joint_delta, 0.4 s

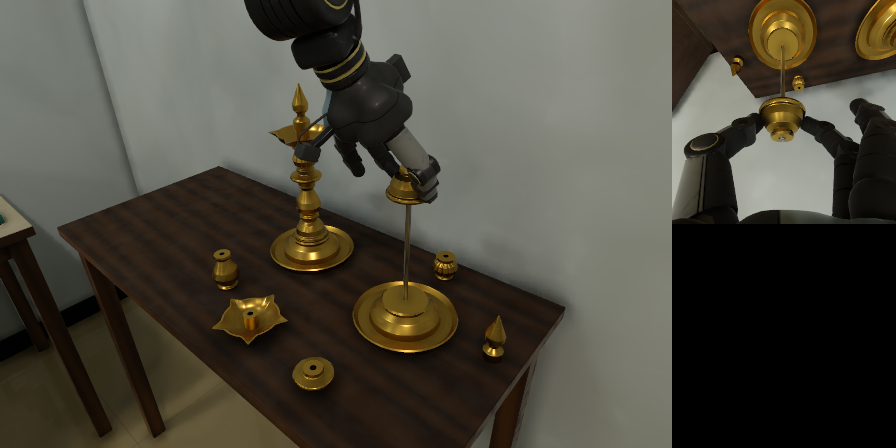R joints -13 41 -15 128 -26 -21 -58, 696 1 258, 52 2 -86, 1 100 3, 47, tips 0 -39 176, 30 94 176, 0 32 178, -30 94 176. Torso joints 697. Camera 345 -462 522, 40 77 -50, 88 -48 -4

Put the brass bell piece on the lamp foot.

R482609483474543420488485t500527493i500500500m500458481r500500500
